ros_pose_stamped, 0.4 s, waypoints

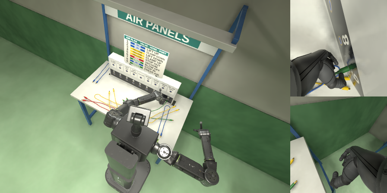R 459 -386 1007, 24 53 -81, 56 -76 -34, 22, tips 13 14 91, 14 62 91, 5 36 62, -8 34 55, -18 33 50. L 678 -15 874, 53 -76 -37, 2 -42 91, 16, tips 14 -19 91, 14 -60 92, 5 -37 62, -8 -34 55, -18 -33 50. Base. Camera -294 -162 2212, 54 22 -81, 50 -86 10
right_pose: {position: {x: 0.4589, y: -0.3865, z: 1.0065}, orientation: {x: -0.917, y: -0.254, z: -0.195, w: 0.238}}
right_gripper: {position: 0.0222}
right_thumb: {thumb_x: 0.0131, thumb_y: 0.0141, thumb_z: 0.0906}
right_index: {index_x: 0.0137, index_y: 0.0616, index_z: 0.0913}
right_middle: {middle_x: 0.0048, middle_y: 0.0363, middle_z: 0.0625}
right_ring: {ring_x: -0.0083, ring_y: 0.0338, ring_z: 0.0553}
right_little: {little_x: -0.0180, little_y: 0.0331, little_z: 0.0498}
left_pose: {position: {x: 0.6785, y: -0.0151, z: 0.8735}, orientation: {x: 0.812, y: 0.156, z: 0.229, w: 0.514}}
left_gripper: {position: 0.0165}
left_thumb: {thumb_x: 0.0140, thumb_y: -0.0195, thumb_z: 0.0911}
left_index: {index_x: 0.0138, index_y: -0.0603, index_z: 0.0920}
left_middle: {middle_x: 0.0055, middle_y: -0.0368, middle_z: 0.0616}
left_ring: {ring_x: -0.0084, ring_y: -0.0339, ring_z: 0.0554}
left_little: {little_x: -0.0179, little_y: -0.0326, little_z: 0.0501}
base: {forward: 0.0000, left: 0.0000, turn_left: 0.000}

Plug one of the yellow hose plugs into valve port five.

right_pose: {position: {x: 0.5346, y: -0.4010, z: 0.9396}, orientation: {x: -0.939, y: -0.180, z: -0.245, w: 0.158}}
right_gripper: {position: 0.0174}
right_thumb: {thumb_x: 0.0141, thumb_y: 0.0176, thumb_z: 0.0903}
right_index: {index_x: 0.0137, index_y: 0.0576, index_z: 0.0913}
right_middle: {middle_x: 0.0048, middle_y: 0.0363, middle_z: 0.0624}
right_ring: {ring_x: -0.0082, ring_y: 0.0340, ring_z: 0.0560}
right_little: {little_x: -0.0178, little_y: 0.0331, little_z: 0.0497}
left_pose: {position: {x: 0.6081, y: 0.0082, z: 0.8863}, orientation: {x: 0.815, y: 0.147, z: 0.228, w: 0.513}}
left_gripper: {position: 0.0139}
left_thumb: {thumb_x: 0.0142, thumb_y: -0.0205, thumb_z: 0.0900}
left_index: {index_x: 0.0137, index_y: -0.0583, index_z: 0.0919}
left_middle: {middle_x: 0.0054, middle_y: -0.0365, middle_z: 0.0613}
left_ring: {ring_x: -0.0084, ring_y: -0.0340, ring_z: 0.0557}
left_little: {little_x: -0.0174, little_y: -0.0327, little_z: 0.0501}
base: {forward: -0.0004, left: 0.0000, turn_left: -0.001}
